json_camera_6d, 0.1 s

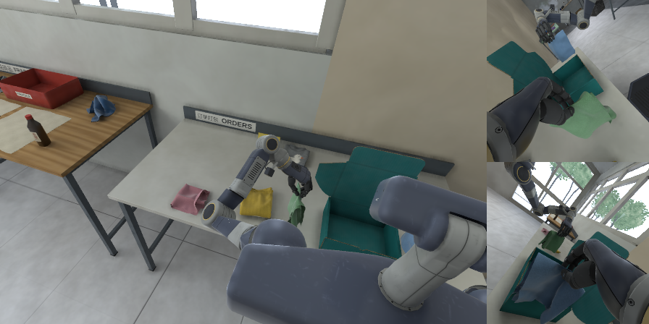R 606 197 803, -50 48 72, -75 -65 -9, 1, tips 16 40 122, 21 55 125, 4 55 124, -13 52 122, -28 54 110. L 214 121 952, 13 78 61, -94 -9 32, 1, tips 16 -41 123, 21 -58 125, 4 -57 125, -12 -53 122, -28 -55 109. Base. Camera 923, 4 -75 -66
{"right": {"position": [0.606, 0.197, 0.803], "rotation": [-0.423, 0.585, -0.692, -0.754, -0.651, -0.088], "gripper": 0.001, "thumb": [0.016, 0.040, 0.122], "index": [0.021, 0.055, 0.125], "middle": [0.004, 0.055, 0.124], "ring": [-0.013, 0.052, 0.122], "little": [-0.028, 0.054, 0.110]}, "left": {"position": [0.214, 0.121, 0.952], "rotation": [-0.309, 0.616, -0.725, -0.942, -0.095, 0.321], "gripper": 0.001, "thumb": [0.016, -0.041, 0.123], "index": [0.021, -0.058, 0.125], "middle": [0.004, -0.057, 0.125], "ring": [-0.012, -0.053, 0.122], "little": [-0.028, -0.055, 0.109]}, "base": [0.000, 0.000, 0.000]}

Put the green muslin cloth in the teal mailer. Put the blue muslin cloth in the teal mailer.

{"right": {"position": [0.606, 0.196, 0.803], "rotation": [-0.423, 0.585, -0.692, -0.755, -0.650, -0.087], "gripper": 0.000, "thumb": [0.016, 0.043, 0.121], "index": [0.021, 0.053, 0.124], "middle": [0.004, 0.054, 0.124], "ring": [-0.013, 0.051, 0.122], "little": [-0.028, 0.054, 0.110]}, "left": {"position": [0.213, 0.121, 0.952], "rotation": [-0.309, 0.616, -0.725, -0.942, -0.094, 0.322], "gripper": 0.000, "thumb": [0.016, -0.045, 0.122], "index": [0.021, -0.054, 0.124], "middle": [0.004, -0.055, 0.124], "ring": [-0.012, -0.053, 0.122], "little": [-0.028, -0.055, 0.109]}, "base": [-0.001, -0.031, -0.001]}
